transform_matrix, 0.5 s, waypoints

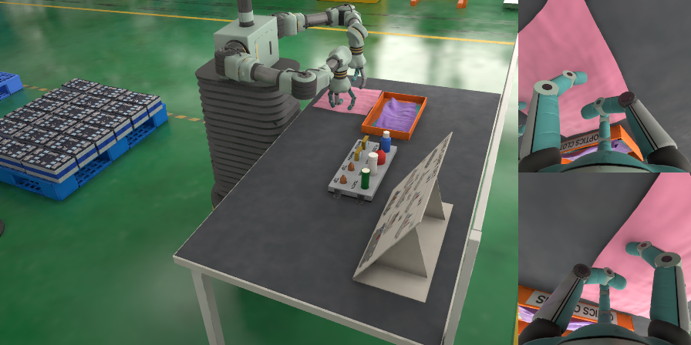R 448 15 15, 0 0 -100, 0 100 0, 57, tips 0 23 113, 37 21 146, -37 21 146. L 445 227 38, -1 0 -100, 0 100 0, 53, tips 0 -25 111, 32 -19 147, -35 -21 146. Base. Camera 1060 -1712 990, -43 69 -58, 88 47 -9
right matrix: -1.000 0.001 0.002 0.448 0.001 1.000 0.005 0.015 -0.002 0.005 -1.000 0.015; gripper: 0.057; thumb: 0.000 0.023 0.113; index: 0.037 0.021 0.146; middle: -0.037 0.021 0.146
left matrix: -1.000 -0.004 -0.008 0.445 -0.004 1.000 -0.005 0.227 0.008 -0.005 -1.000 0.038; gripper: 0.053; thumb: 0.000 -0.025 0.111; index: 0.032 -0.019 0.147; middle: -0.035 -0.021 0.146
base: 0.000 0.000 0.000

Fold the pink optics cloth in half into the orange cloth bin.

right matrix: -1.000 0.001 0.004 0.448 0.001 1.000 0.002 0.015 -0.004 0.002 -1.000 0.013; gripper: 0.052; thumb: 0.000 0.023 0.116; index: 0.038 0.022 0.147; middle: -0.029 0.016 0.149
left matrix: -1.000 -0.004 -0.009 0.445 -0.004 1.000 -0.005 0.227 0.009 -0.005 -1.000 0.038; thumb: 0.000 -0.025 0.110; middle: -0.036 -0.021 0.146
